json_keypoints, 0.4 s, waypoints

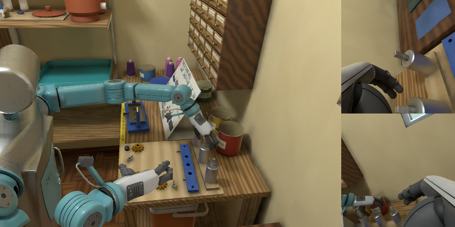R 443 -198 1148, 17 90 -40, 98 -18 2, 96, tips 15 -12 123, 21 106 124, 4 106 125. L 725 79 969, 31 15 -94, -43 90 0, 61, tips 15 -9 125, 24 -84 125, 6 -85 125. Base. Camera 393 -677 1616, 20 82 -54, 98 -22 3
{"right": {"points": [422.9, -305.7, 1195.9, 386.2, -187.4, 1146.7, 500.4, -207.8, 1149.2], "thumb": [15.0, -12.0, 123.1], "index": [21.2, 105.6, 124.3], "middle": [4.0, 106.3, 125.3]}, "left": {"points": [687.9, 61.5, 1081.9, 707.7, 115.5, 969.2, 742.5, 42.8, 969.3], "thumb": [15.3, -9.0, 124.6], "index": [23.6, -84.3, 125.5], "middle": [6.3, -84.9, 125.2]}, "base": [0.0, 0.0, 0.000]}

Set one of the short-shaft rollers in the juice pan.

{"right": {"points": [422.9, -305.6, 1195.9, 386.2, -187.3, 1146.7, 500.3, -207.8, 1149.1]}, "left": {"points": [689.0, 63.2, 1051.7, 710.0, 113.7, 938.4, 741.8, 45.7, 938.9], "thumb": [15.3, -12.6, 124.6], "index": [23.6, -81.3, 125.5], "middle": [6.3, -81.9, 125.2]}, "base": [0.0, 0.1, 0.000]}
